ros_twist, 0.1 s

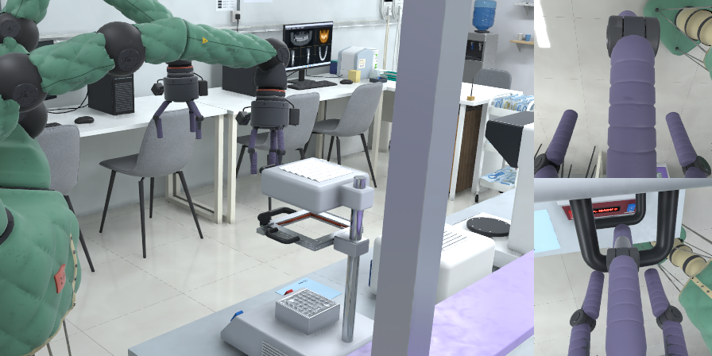R 604 81 389, 0 -25 -97, -27 -93 24, 48. L 395 281 404, 6 -6 -100, -26 -96 4, 102. Camera 610 -1320 810, -1 95 -30, 100 2 3

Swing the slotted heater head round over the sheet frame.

right_twist: {linear: {x: 0.006, y: -0.011, z: -0.002}, angular: {x: 0.00, y: 0.00, z: 0.00}}
right_gripper: {position: 0.052}
left_twist: {linear: {x: 0.008, y: -0.009, z: 0.000}, angular: {x: 0.00, y: 0.00, z: 0.00}}
left_gripper: {position: 0.102}
